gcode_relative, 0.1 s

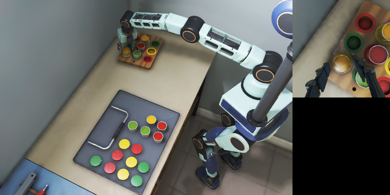R 739 262 848, 25 -7 -97, -24 -97 1, 62. Base. Camera -281 912 2072, 45 -35 -82, -62 -79 0

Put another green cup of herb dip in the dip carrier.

G91 G1 X-13.5 Y8.3 Z10.0
